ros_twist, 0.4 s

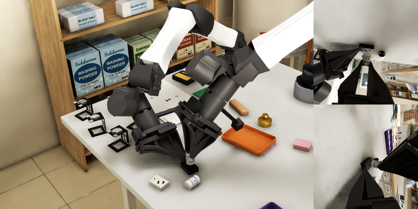R 488 59 20, -2 83 -56, 2 56 83, 0. L 486 90 53, 70 -5 -71, 8 100 1, 20. Camera 927 800 696, -38 -76 -52, -87 49 -7

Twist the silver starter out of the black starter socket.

right_twist: {linear: {x: 0.000, y: 0.000, z: 0.000}, angular: {x: 0.00, y: 0.00, z: 0.00}}
right_gripper: {position: 0.000}
left_twist: {linear: {x: 0.001, y: 0.000, z: 0.026}, angular: {x: -0.01, y: -0.01, z: 0.00}}
left_gripper: {position: 0.017}
